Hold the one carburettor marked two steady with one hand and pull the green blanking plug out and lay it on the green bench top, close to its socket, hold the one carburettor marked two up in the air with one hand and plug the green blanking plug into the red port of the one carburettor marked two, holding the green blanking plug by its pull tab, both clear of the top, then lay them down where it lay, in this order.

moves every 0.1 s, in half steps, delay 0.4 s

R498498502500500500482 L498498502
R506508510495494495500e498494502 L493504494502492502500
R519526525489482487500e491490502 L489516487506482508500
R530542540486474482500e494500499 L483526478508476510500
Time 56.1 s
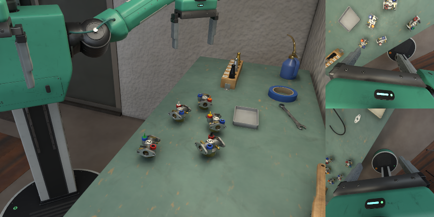C530 R433542339500600500408500461110e346518335 L524552442500600501408500461110e513517532

R540554550486474480500 L480534469508472510500
R547562556486474480500 L478540462510472510500
R550566560484474480500 L477546458510474512500
R549564562484474480500 L475548457508474512500
R549564562486474480500 L475546457508472510500
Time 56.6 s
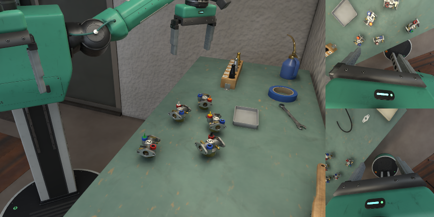C530 R438549345510599492415504448092e344517335 L522556438494600505415497448110e514514528

R549562564486474480500 L473546457508472510500
R549564562484474480500 L473546455508472512500
R549564562484474480500 L475546455506472512500
R549562564486472480500 L475546455506474510500
R549562564486472480500 L475546455508474510500
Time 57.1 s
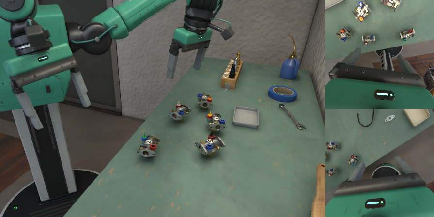C530 R453567361530594483431509428092e351525334 L516570426482598511431496427110e520510515

R549562564484474480500 L474546453508472512500
R549564564484474480500 L476546453508472512500
R549562564484474480500 L477544456508472510500
R548560562486474480500 L477540458508472510500
R546558562486474480500 L478536462506472510500
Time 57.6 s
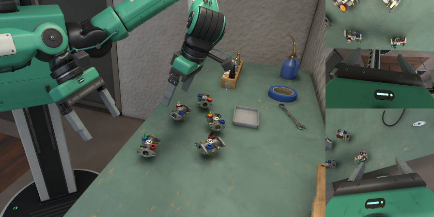C530 R466583376549585481451508413092e362534335 L511582415470595513450496413110e524506498

R540550552489480485500 L482530469505480507500
R530540542 L487522475501492504500
R515524526 L491512484
R504508511 L493504494
hold
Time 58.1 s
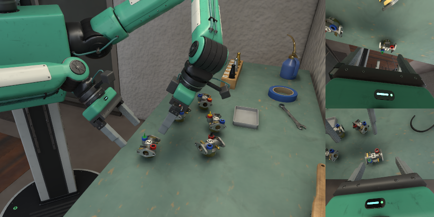C530 R481601395569571484477501403092e376545340 L504595402457590511477501403110e527506482

hold
hold
hold
hold
R496498499498500498500 L497494503
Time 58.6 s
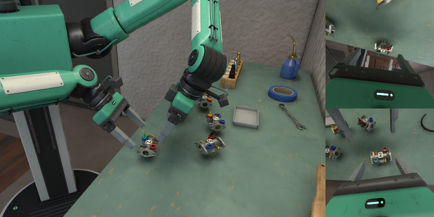C530 R484606399570570485479500402092e382550343 L503598399456589510478500402110e528507477

hold
R496498501500500500500
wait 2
R513506495 L498498502500500500460
R527518490 L498498502500500500460
R535528489500498500500 L498498502500500500460
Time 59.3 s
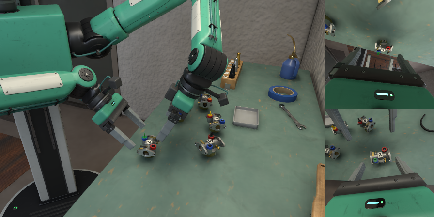C530 R484606399570569484478500402092e382550343 L503597399456589510478500402110e527507478

R537532490 L498498500500500500460
R532530493 L496498501500500500460
R524524495 L496498501500500498465
R511510498
L498496502
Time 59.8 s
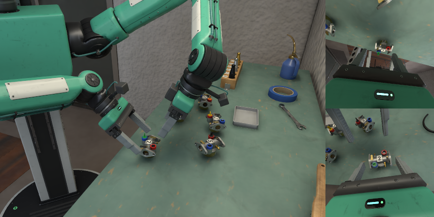C530 R489610397570570485479500402092e384552345 L503598399455589510478500402068e528507478

hold
hold
R498498502500500500460
R498498502500500500460
R498498502500500498460
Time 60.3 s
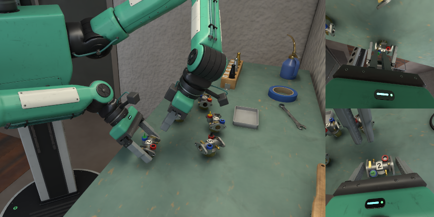C530 R495615396570570485479500402092e387556347 L503598399456589511478501402012e527506477

R498498502500500498460
R498498502500500500490
R498498502500500500490
R498498502500500500490
hold
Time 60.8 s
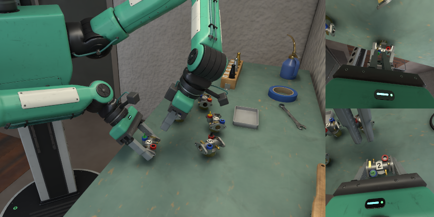C530 R495615396570569485479500402070e387556347 L503598399456589511478501402012e527506477

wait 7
R498500502 L476506507
R498502502 L455514510498498500500
L446518514e495494493
L444522514500498502500
L455526510
L470528507
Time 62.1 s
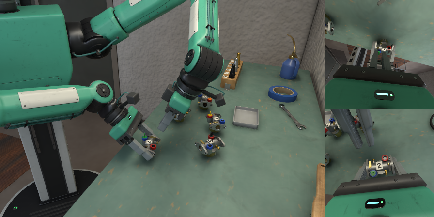C530 R495615396570570485479500402070e387556347 L500599400456589510478501402012e527506477

L483522504
L489514504
L493506503
hold
hold
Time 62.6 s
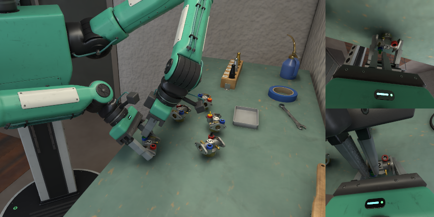C530 R495615396570569485479500402070e387556347 L489606403455589510479500402012e527506475

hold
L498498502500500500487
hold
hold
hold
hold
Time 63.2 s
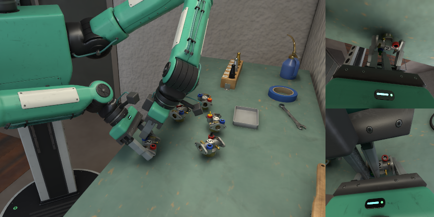C530 R495615396570569485479500402070e387556347 L488607403455589509479500402011e527506474

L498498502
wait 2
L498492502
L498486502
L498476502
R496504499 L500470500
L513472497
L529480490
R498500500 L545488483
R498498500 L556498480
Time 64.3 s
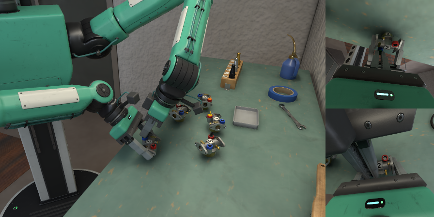C530 R495615396570570486480501402070e387556347 L488606403455589509479500402007e527505475

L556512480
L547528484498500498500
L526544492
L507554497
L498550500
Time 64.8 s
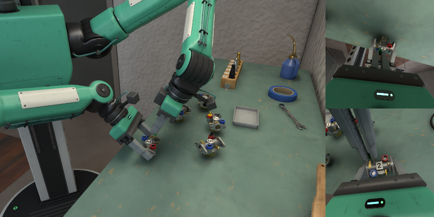C530 R495615396570570485479500402070e387556347 L497601400455589510479500402007e528507476

L498540502
L498526502
L498516502e501504486
hold
L496500501
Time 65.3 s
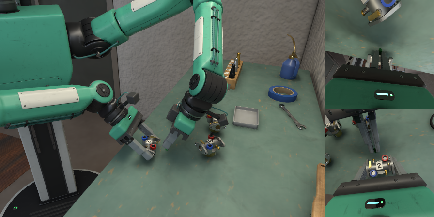C530 R495615396570570485479500402070e387556347 L504613397455589509479500402007e530512470

hold
hold
L498498502500500500513
hold
hold
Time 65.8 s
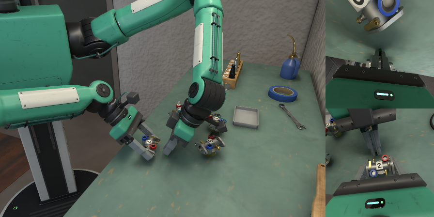C530 R495615396570570485479500402070e387556347 L504618397456589509479500402007e531513468

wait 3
L498496502
L502484500
L504468501
L504458499
L504460499
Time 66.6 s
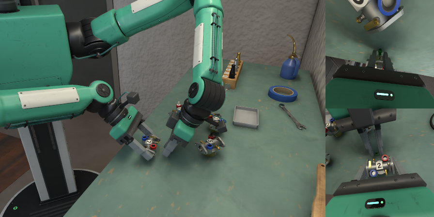C530 R495615396570570485479500402070e387556347 L504618397456589509479500402020e531513468

L504474501
L500490502
hold
hold
hold
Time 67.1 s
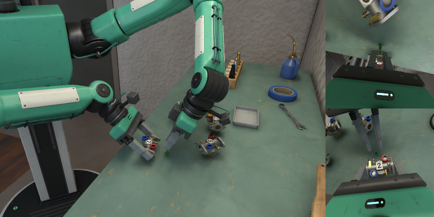C530 R495615396570570485479500402070e387556347 L506610397456589509479500402020e530511471

R498498502500500500510 L494516501
R498498500500500500508 L491534502
L489538502
L491530502
R504498501 L493516503
R511498498
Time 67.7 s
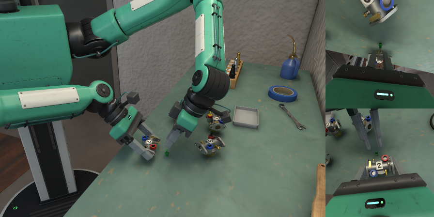C530 R495615396570570485479500402073e387556347 L506611397456589509479500402020e530511471

R515498499
R513498499
R508496500
hold
hold
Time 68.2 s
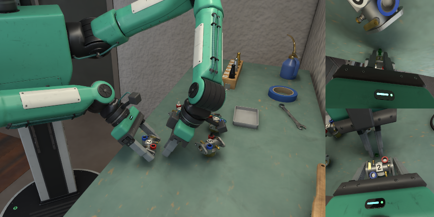C530 R496615396570570485479500402078e387556347 L504618397456589509479500402020e531514468

R496498499
hold
hold
R498498502498500500460 L498498502500500500480
R498498502498500500460
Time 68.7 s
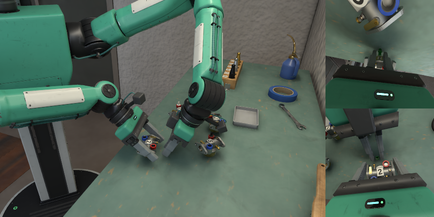C530 R499615395570570485479500402078e389556348 L504618397456589509479500402020e531514468

R498498502500500500460
R498498502500500500490
R498498502500500498490
R498498502500500498490
hold
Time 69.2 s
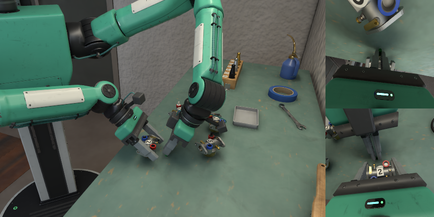C530 R499615395570570485479500402070e389556348 L504618397456589509479500402007e531514468

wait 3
R498480502 L498478502
R498458502 L498456502
R498438502 L498434502
R496428501 L497422503e485470519
R498436502 L498414502
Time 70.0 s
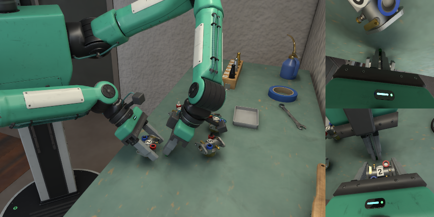C530 R498615395571569485479500402070e389556348 L504617397456589509479500402007e531514468

R498452502 L496412499
R498472502 L493420494
L487432487502500500500
R498496500500500500500 L479460477e496492481
L476486472e506510475
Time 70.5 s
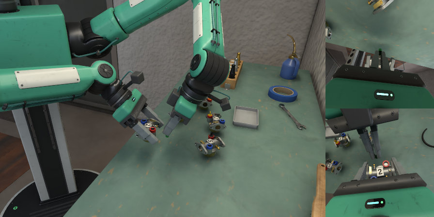C530 R499600395571569485479500402070e388547348 L504598397456589509479499402007e528507475

L486500482e508514481
L493498494e504508493
hold
hold
hold
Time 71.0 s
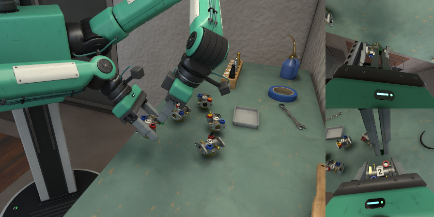C530 R499598395571569485479500402070e387545348 L500587392456589510479501402007e526503474

hold
hold
R496498499
hold
hold
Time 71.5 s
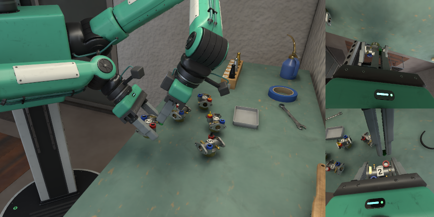C530 R499598395571569485479500402070e387545348 L500587391455589510479500402007e526504474

hold
L483500502
L470500506
L468498505
L474496504
L485498503
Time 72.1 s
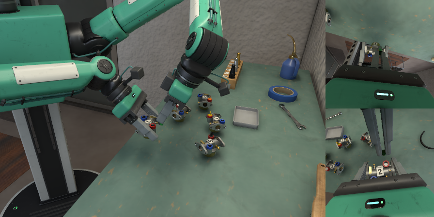C530 R499598395571569485479500402070e387545348 L500587391455589510479500402007e526504474

L493500503
L498504502
L498508502
L498508502
L498510502
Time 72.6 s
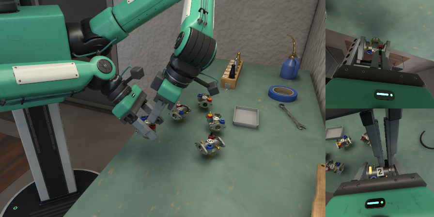C530 R498598395571569485479500402070e387545348 L494587392456589509479500402007e525503474

hold
hold
hold
L496508501
L496514501
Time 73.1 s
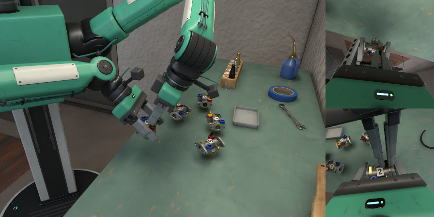C530 R499598395570570485479500402070e387545348 L494589392455589510479500402007e526504473

L496518501
L496518501
hold
L495508503
hold
hold
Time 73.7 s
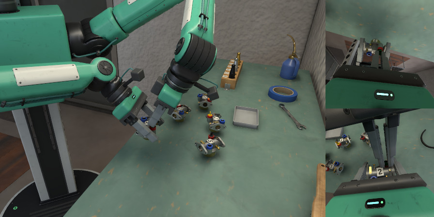C530 R499599395570570486479501402070e387546348 L494590392455589510479500402007e526504473

L496502501
L496496501
L495492503
L495490503
L496492501
hold
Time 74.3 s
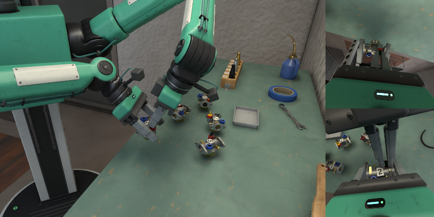C530 R499598395570569486479501402070e387545348 L494591392455589510479500402007e526504472

hold
L498496502500500500513
hold
hold
hold
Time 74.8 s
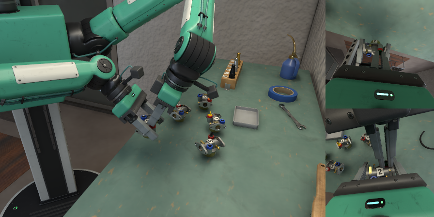C530 R498597395571569485479500402070e387545348 L494589392456589510479500402007e526504473

R497508503 L500490498
R497524503 L507478497
R498540502 L513466497
R498552502 L521456497
R498554502 L526452496
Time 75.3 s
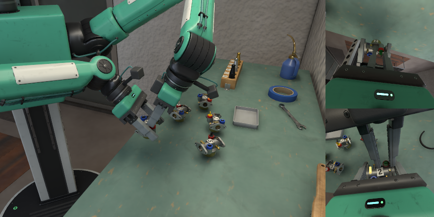C530 R498598395571569485479500402070e387545348 L494589392456589510479501402020e526504473

R498548502 L526452496
R498536502 L523458497
R496524501 L519466496
R496510501 L511478498
R496502501 L502490500
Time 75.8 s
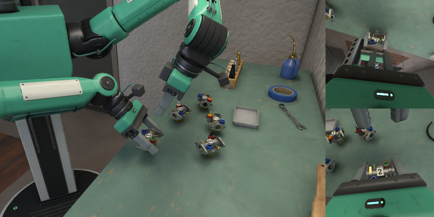C530 R499611395571569485479500402070e388552348 L500579391456589509479500402020e525502475

hold
hold
R498498502
hold
L498496502
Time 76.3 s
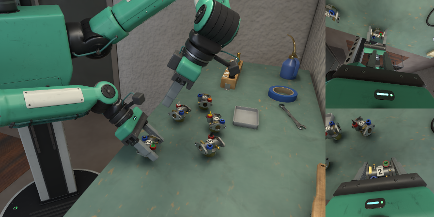C530 R499615395571569485480500402070e389555348 L504573390455589510479500402020e524501476

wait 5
R498498502500500500530 L498498502500500500536
hold
hold
hold
R494494501
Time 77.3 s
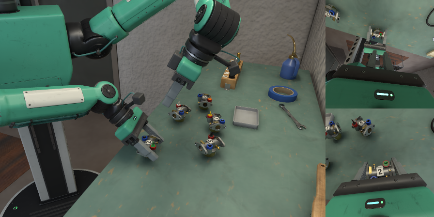C530 R499615395570569485479500402070e389555348 L504573390456589510479500402020e524501476

R483486502
R470472506
R459456509
R455442510
R461432508
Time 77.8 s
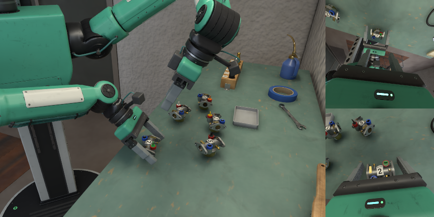C530 R498615395570569485479500402100e389555348 L504573390455589510479500402056e524501476

R472426506
R480436506
R487452505
R493474503
R496490501
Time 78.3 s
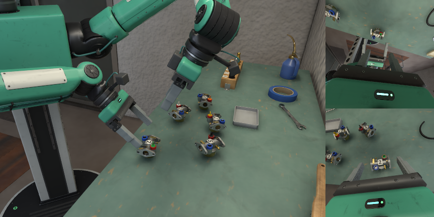C530 R488600397571569485479500402100e383546344 L504573390455589510479500402056e524501476

hold
hold
hold
hold
hold
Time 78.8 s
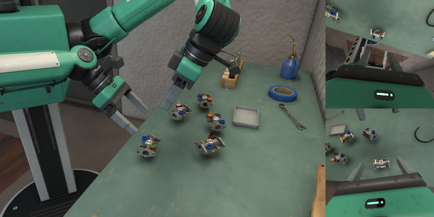C530 R486592398570569485479500402100e381540344 L504573390455589510479500402056e524501476

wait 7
R498498502
L495498503
hold
R498498502
hold
hold
hold
hold
hold
hold
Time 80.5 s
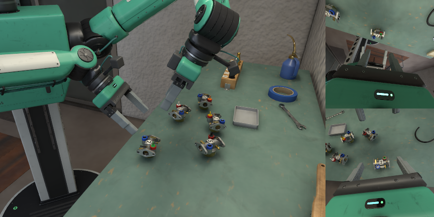C530 R486592398570569485479500402100e381540344 L504573390455589510479500402056e524501476

hold
R498498502
done
